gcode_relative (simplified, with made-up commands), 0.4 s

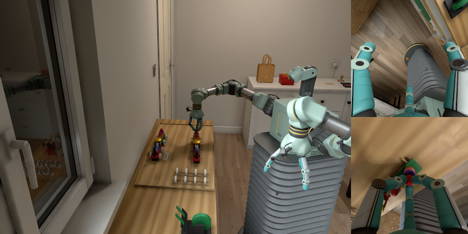R 403 -519 887, 0 0 -100, -100 7 0, 12, tips 0 -15 146, 12 7 145, -12 7 145. L 364 398 1131, 0 0 -100, 85 -52 0, 142, tips 0 82 147, 71 -41 147, -71 -41 147. Base. Camera 965 1107 1697, -23 -89 -39, -97 25 0

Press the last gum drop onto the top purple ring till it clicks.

T1 G91 G1 X-0.6 Y-0.1 Z-15.3 A0.0 B0.0 C0.0 S0.0
